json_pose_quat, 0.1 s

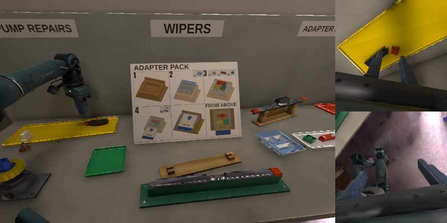R 285 -304 260, 0 0 -100, 0 -100 0, 110. L 468 592 74, 1 -1 -100, 15 99 -1, 35. Base. Head 24 29. Camera 112 37 385, 80 36 -49, 41 -91 0
{"right": {"position": [0.285, -0.304, 0.260], "rotation": [0.000, -1.000, 0.001, 0.000], "gripper": 0.110}, "left": {"position": [0.468, 0.592, 0.074], "rotation": [0.003, 0.077, 0.997, -0.004], "gripper": 0.035}, "base": [0.000, 0.000, 0.000], "head": [0.420, 0.508]}

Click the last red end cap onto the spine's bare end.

{"left": {"position": [0.474, 0.601, 0.060], "rotation": [0.002, 0.049, 0.999, 0.000]}}
